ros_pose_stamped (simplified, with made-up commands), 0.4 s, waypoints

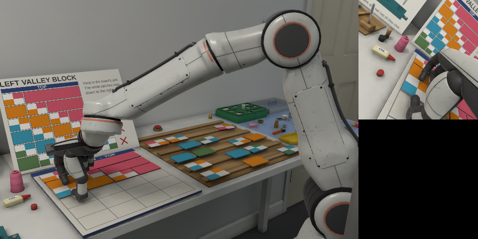R 596 361 12, 12 0 -99, 99 2 12, 26, tips 24 33 155, 24 97 157, 9 63 91, -14 60 82, -31 59 74. Base. Camera -243 666 479, 75 -60 -30, -62 -78 2
pose: {position: {x: 0.5956, y: 0.3613, z: 0.0122}, orientation: {x: 0.699, y: 0.712, z: 0.042, w: 0.045}}
gripper: {position: 0.0262}
thumb: {thumb_x: 0.0242, thumb_y: 0.0328, thumb_z: 0.1546}
index: {index_x: 0.0236, index_y: 0.0973, index_z: 0.1571}
middle: {middle_x: 0.0090, middle_y: 0.0633, middle_z: 0.0912}
ring: {ring_x: -0.0144, ring_y: 0.0604, ring_z: 0.0816}
little: {little_x: -0.0308, little_y: 0.0585, little_z: 0.0739}
base: {forward: 0.0000, left: 0.0000, turn_left: 0.000}

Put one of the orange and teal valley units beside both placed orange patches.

pose: {position: {x: 0.5957, y: 0.3612, z: 0.0109}, orientation: {x: 0.699, y: 0.712, z: 0.042, w: 0.045}}
gripper: {position: 0.0318}
thumb: {thumb_x: 0.0233, thumb_y: 0.0287, thumb_z: 0.1573}
index: {index_x: 0.0226, index_y: 0.1012, index_z: 0.1571}
middle: {middle_x: 0.0090, middle_y: 0.0633, middle_z: 0.0911}
ring: {ring_x: -0.0147, ring_y: 0.0607, ring_z: 0.0814}
little: {little_x: -0.0297, little_y: 0.0577, little_z: 0.0747}
